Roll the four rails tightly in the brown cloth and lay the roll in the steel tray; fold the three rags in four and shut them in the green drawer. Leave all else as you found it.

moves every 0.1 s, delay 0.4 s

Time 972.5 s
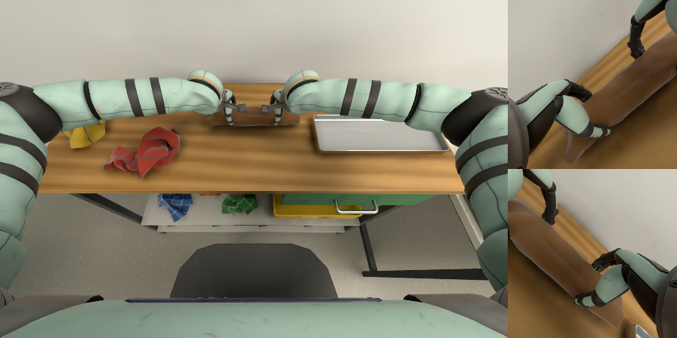C562 R515617357486599502494497600053t512507605i518573605m503573605e588559298 L481617357514599502496503400052t513493605i518428605m504428605e409557300 E500555

R500501492 L500501492
R500501493 L500501493
R500501494 L500500493
R500499495
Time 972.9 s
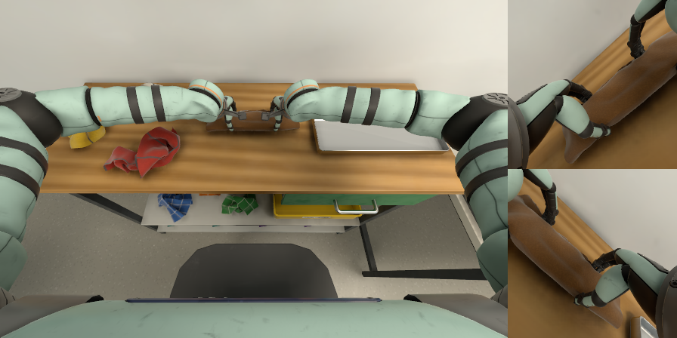C562 R515620353486599502494497600053t512507605i518573605m503573605e589561297 L482620353514599502496503400052t513493605i518428605m504428605e408559299 E500555

hold
hold
hold
R500499499500500500500t503539489i499472495 L501499499500500500500t503461489i499527495
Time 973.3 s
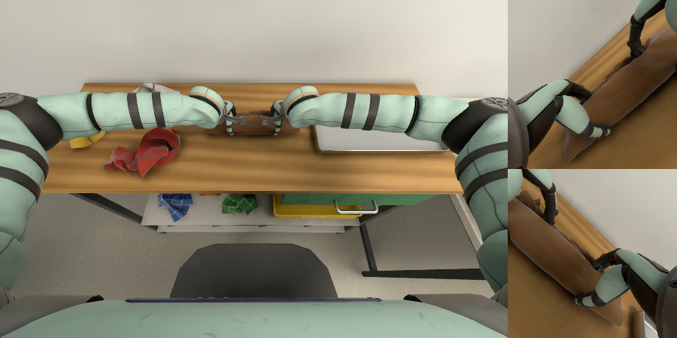C562 R515622351486599502494497600053t512507605i518573605m503573605e590562297 L481622351514599502496503400052t513493605i518428605m504428605e407560298 E500555

Rt502530494i500478497m500488498 L501498498t502470494i499520497m500512498
R500498498t501512499i500491500m500495500 L500497498t500488500i500508500m500504500
Rt501500500i500499500m501499500 Lt499500500i501500500m500499500
Rt500499500m501500500 Lt500501500i501499500
Ri500499500 Lt500499500m500499500
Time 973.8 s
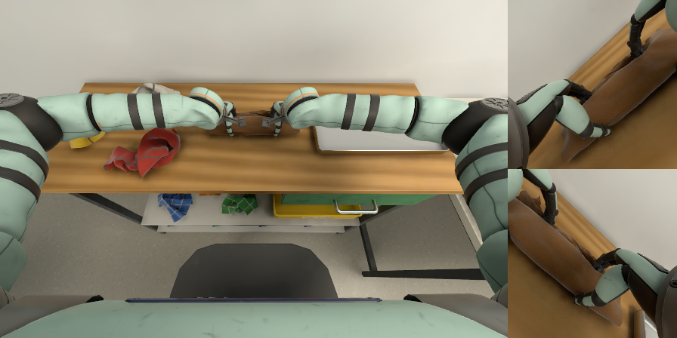C562 R515622351486599502494497600053t512507605i517573605m503573605e590562297 L482622351514599502496503400052t513493605i518428605m504429605e407561298 E500555

Rt500498500i500502500m500503500 Lt501502500i500497500m500496500
R500498499t500497500 L500498499i500497500m500497500
Rt500498500i500502500
hold
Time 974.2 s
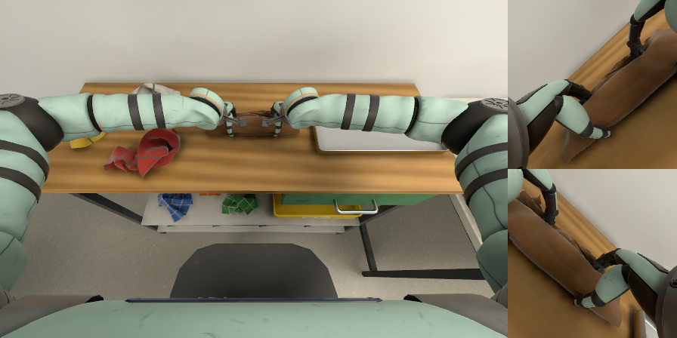C562 R515622351486599502494497600056t513505605i518574605m504573605e590562297 L482622351514599502496503400055t512495605i518427605m503428605e407561298 E500555

R500498499t500497500i500503500m500503500 Lt500503500i500497500m500497500
hold
hold
hold
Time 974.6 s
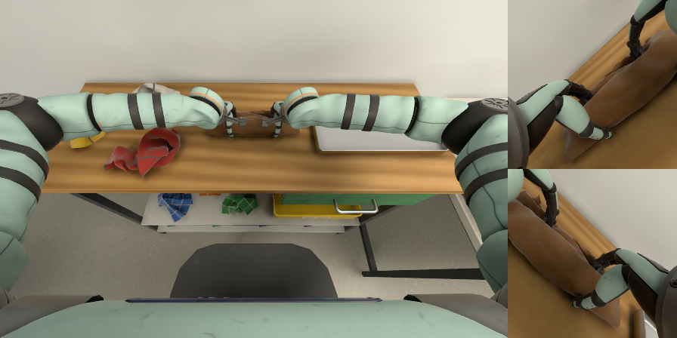C562 R515622351486599502494497600060t513503605i518575605m504576605e590562297 L482622351514599502496503400060t513497605i518424605m503425605e407560299 E500555

R500497499t500498500i500502500m500502500 L500497499t500502500i500498500m500497500
R500493499t500498500 L500493499t500502500
R500489499t500497500i500503500m500503500 L500489499t500504500i500497500m500496500
R500488498t500497500i500503500m500503500 L500488498i500497500
R500488498 L500488498
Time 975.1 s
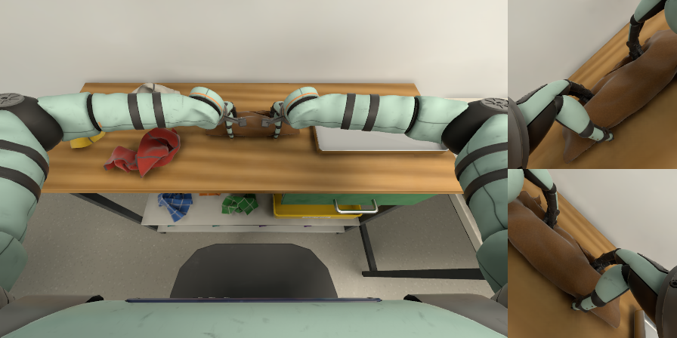C562 R515622351486599502494497600066t513500605i518579605m504579605e590562297 L482621351514599502496503400066t513500605i518421606m503421605e407560299 E500555

R499486500 L499486500e500490502
R499485500 L499485500e500488502
R499485500 L499485500
R499486500 L499486500
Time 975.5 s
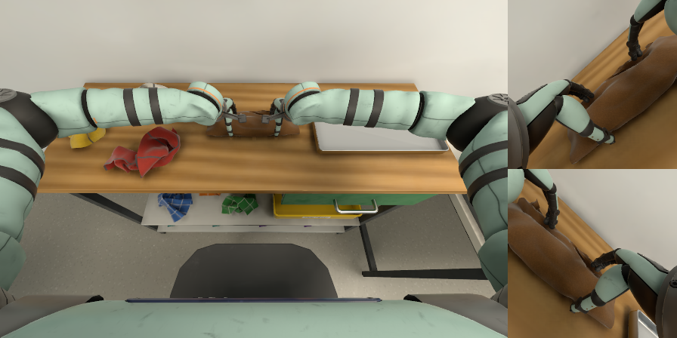C562 R515617351486599502494497600073t512496605i518582605m504582605e591560297 L482617351514599502496503400074t513504605i518417606m503418605e406558299 E500555

R499491500 L499491499
hold
hold
hold
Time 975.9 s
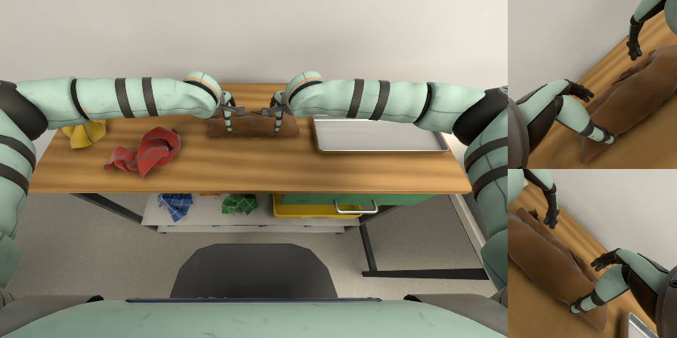C562 R515612351486599502494497600074t512496605i518583605m504582605e591557298 L481612351514599502496503400074t513504605i518417606m503418605e406554299 E500555

R500498498
hold
L499499500
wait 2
R501499500500499500500 L499498499500501500500m500501500
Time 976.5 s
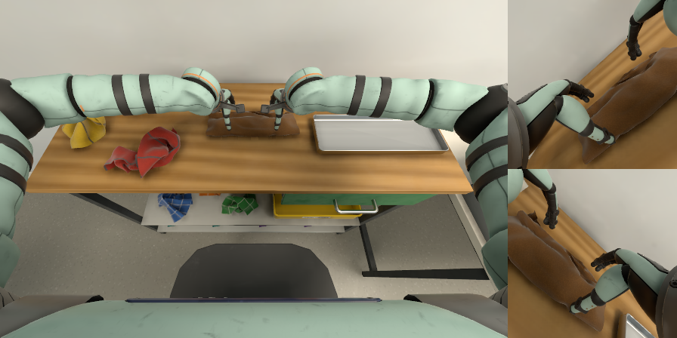C562 R514611351486599502494497600074t512496605i518583605m504582605e590556298 L481611351514599502496503400074t513504605i518417606m503418605e405553299 E500555

R503498502500493499500t500503501i500498501m500499500e504495499 L497498501501506501500t500497500i499501500
R506497503501487499500t501513501i500492501m500496500 L494497503501513502500t500488501i499508501m500504500
R508496504501485499500t500504500i500496500 L492497504501516502500t500496500i500504500
R508497505501484498500t500506500i500497500m500498500 L491497504501516501500t500495500i500503500
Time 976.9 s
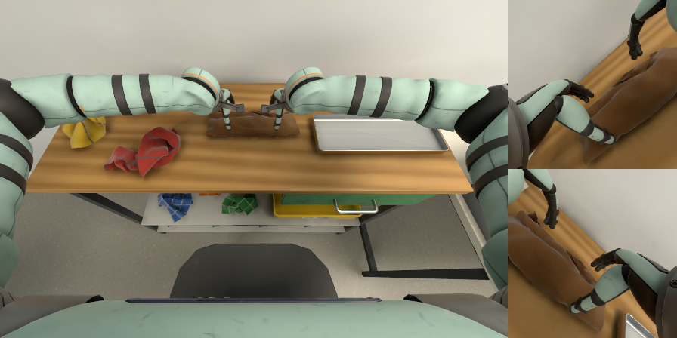C562 R514611351486599502494497600074t512496605i518583605m504582605e591556298 L481611352514599502496503400074t513504605i518417606m503418605e405553299 E500555

R508497505501484498500t500496499i500503499m500498500 L491497504500516501500t500485500i500509500m500507500
R507497504500484498500t500501499i500498499m500495500 L492497504500515502500t500499499i500502499m500505500
R508497504500484498500t500501499 L492497504500516502500t500501499i500502499
R508497504501485499500t500503500i500496500m500495500 L492497504501516502500t500498499i500502500m500503500
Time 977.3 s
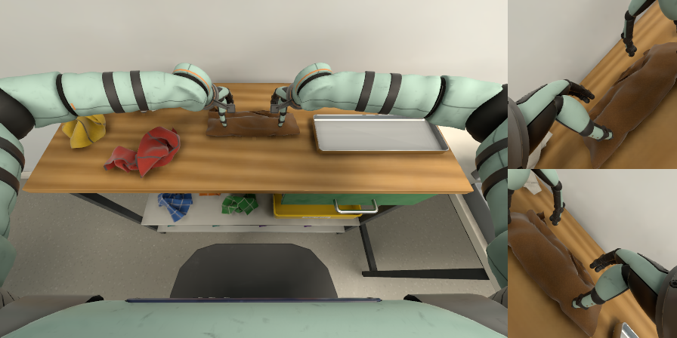C562 R517610353488599500475497597062t513503605i518577606m504579605e594553296 L478611353512599501476504403063t513497605i518422606m503421605e401552297 E500555

R508497504501485499500t500503500m500499500 L492497504501516501500t500501500i500502500
R508498504500484498500t500513499i500491500m500496499 L492497503500516501500t500494500i500505500m500503500
R506499504500484499500t500504500i500495500m500496500 L492498504500515501500t501484498i500512499m500506499
R504500504499485500500t500508500i500494500m500495500 L493500504499515501500t500498500i500503500m500504500
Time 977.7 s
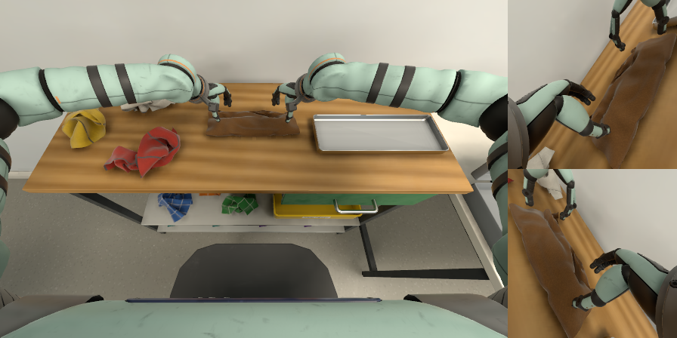C562 R520610355491600498454497589060t513503604i518576605m504575605e596552295 L475610355509600498456503410054t513493605i518426605m503426605e399550296 E500555

R504500504498485500500t500499500i500498500m500498500 L494500503498515500500t500495500i500504500m500504500
R504500504498484500500t500503500i500497500 L495501503498516500500t499505500i500499500
R504501503498484499500t501514498i500490499m500495499 L495501503498516500500t500502500m500502500
R505501503498485499500t500503500i500497500m500495500 L494501503498515500500t500501500i500501500m500502500
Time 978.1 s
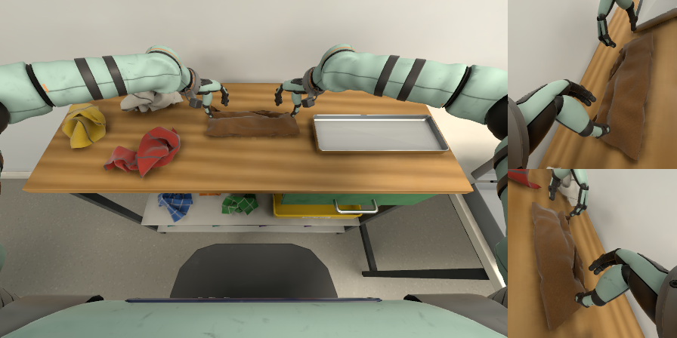C562 R523610358493600497435498576046t513512604i518569605m504571605e597551295 L471610357507600497436502423043t513487604i518432605m503430605e398549295 E500555

R504501503499485500500i500499500 L494501503498515500500t500497500i500502500m500501500
R504501503499484500500t500501500i500498500m500499500 L495501503498516500500t501488498i500507499m500503499
R504501503498484500500t500499500i500499500m500499500 L495501503498516500500t500498500i500503500m500504500
R503501502498486500500t500504500i500497500m500498500 L495500503499514500500t501490498i500507499m500504499
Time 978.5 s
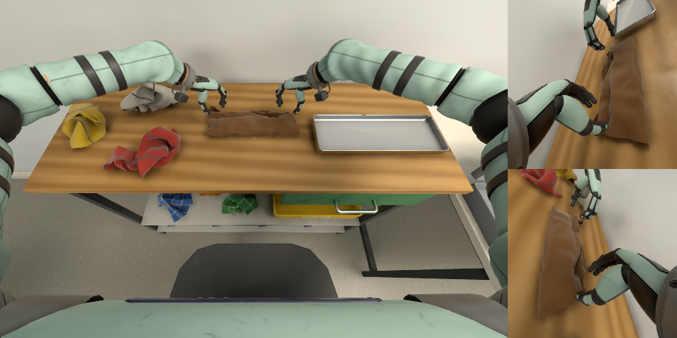C562 R525611360495600492419500558038t513515604i518565605m504568605e595554296 L469611359506600492420500440039t513486604i518435605m503434605e399552296 E500555

R502500501499492500500t501513497i500491498m500494499 L497499501500508500500t499504501i500499501m500501501
Rt499500500i500499500m500500501 Lm500500501
Rt499495501i500503501m500500501 L500498498
Ri500506501 L500498498500500501500
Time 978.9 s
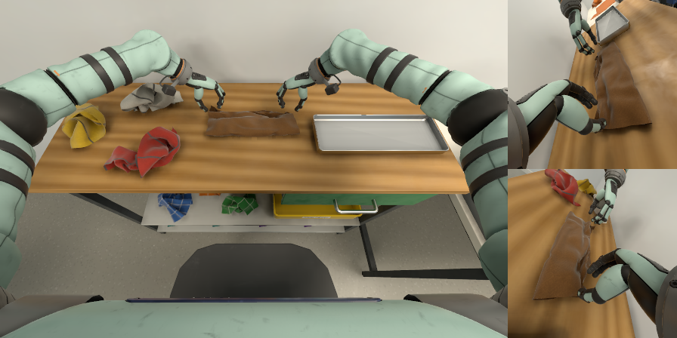C562 R527612361497599488407501537031t513519604i518561605m504564605e589559298 L466612361504599488408499461028t513479603i518440605m503437605e404557298 E500555

Lt500501500i500499500
Ri500501500
hold
hold
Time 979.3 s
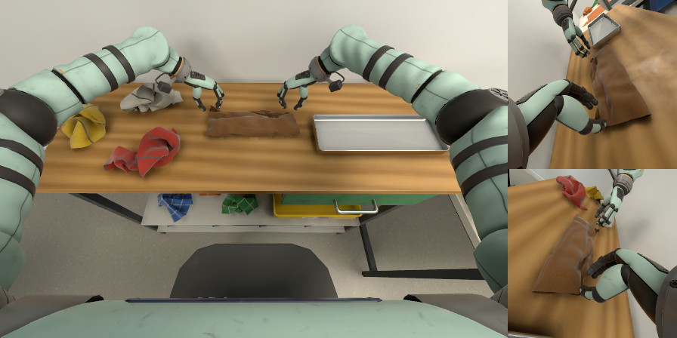C562 R528612362497599487405501530026t513521604i518559605m504562605e587559299 L465612361503599487405499468031t513482604i518439606m503438606e406558298 E500555

R499503501504496500500t500501500i500499500m500499500 L499503504504502500500i500501500m500501500
R498509504508492500500 L499508510508504499500t500499500
R497512505509491501500 L499510512509504499500
R497511505508491501500 L498510511509504500500
R499509502505495500500 L499508506
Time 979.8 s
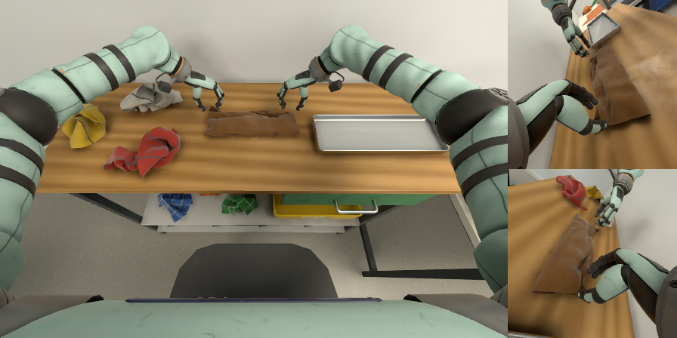C562 R528612362497599487405502530032t512517605i518562605m504562606e587559299 L465612361502599487405498468032t513483604i518438606m503438606e406558299 E500555

R500507500 L499506501502501501500
R500506498501500500500 L500506498
R500505498 L501506498
R500505498 L501506499
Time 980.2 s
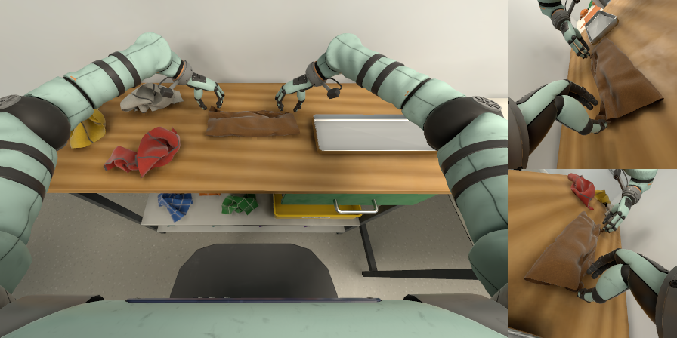C562 R527617365497600498402498518031t512518605i518561605m504561606e583564299 L465617367503600499403503474030t513482604i518439606m503439606e409562299 E500555

R500505499 L500506499
R500503499
hold
Rt500503500i500497500m500496500 Lt500498500i500503500m500503500
